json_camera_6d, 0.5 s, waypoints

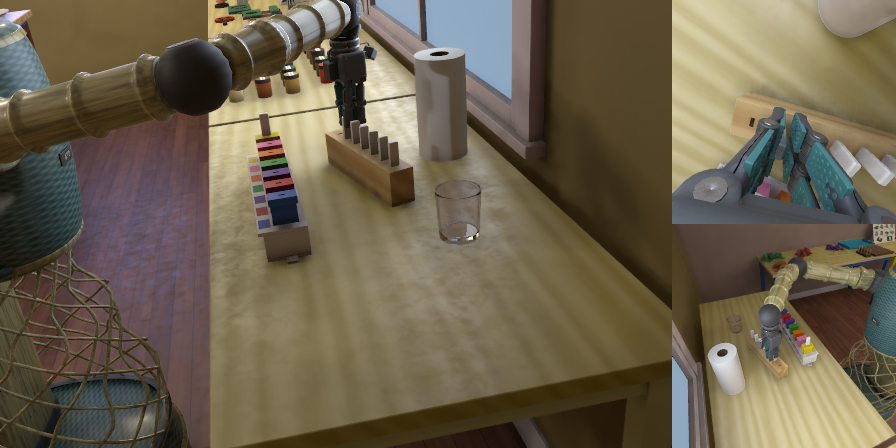R 36 -236 1536, 11 89 45, 43 36 -83, 10. Camera 604, -11 -89 -45
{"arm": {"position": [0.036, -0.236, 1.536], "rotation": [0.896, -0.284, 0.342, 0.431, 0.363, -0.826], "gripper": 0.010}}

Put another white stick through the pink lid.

{"arm": {"position": [0.025, -0.310, 1.498], "rotation": [0.896, -0.284, 0.343, 0.431, 0.363, -0.826], "gripper": 0.007}}
